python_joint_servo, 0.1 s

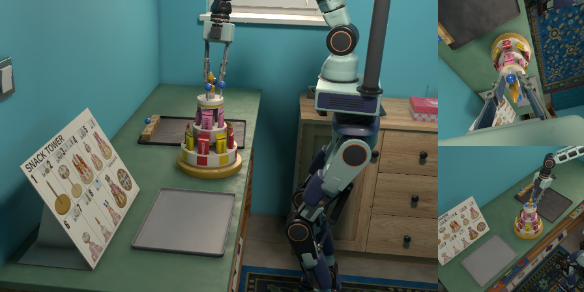R joints 5 23 43 106 -7 48 -53, 430 290 1065, 3 24 -97, -100 -2 -4, 34. Torso joints 397. Base. Camera 4 1904 1518, 22 -90 -39, -97 -25 2
arm.servo_j([0.095, 0.397, 0.755, 1.855, -0.120, 0.832, -0.928])
arm.gripper.move(0.034)
torso.move(0.397)
base.move(0.000, 0.000, 0.000)

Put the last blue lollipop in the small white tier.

arm.servo_j([0.099, 0.390, 0.758, 1.852, -0.115, 0.840, -0.930])
arm.gripper.move(0.035)
